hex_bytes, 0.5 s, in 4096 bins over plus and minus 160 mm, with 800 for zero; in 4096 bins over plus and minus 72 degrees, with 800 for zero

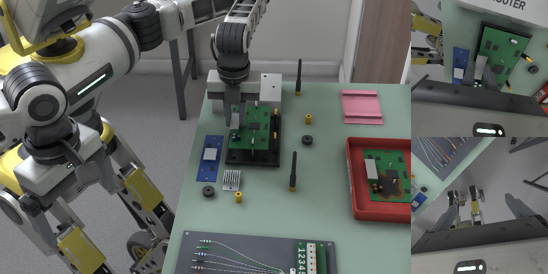R -223 512 440, 0 100 0, -56 0 -83, 110. L 20 662 810, 0 100 -1, 99 0 -15, 19. Base. Camera 725, -5 66 75, 100 7 0

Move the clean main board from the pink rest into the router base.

80080080080080080000080280089A800800800EAD800800800
